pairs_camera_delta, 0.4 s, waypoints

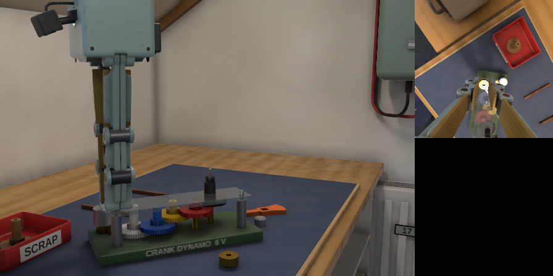R -117 63 584, 1 99 16, -40 -15 90, 24. Camera 259, 0 -99 -16

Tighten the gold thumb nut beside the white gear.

position x=-1 y=-1 z=+0 rotation rx=+0.1 ry=+34.5 rz=+5.7 grip=+10
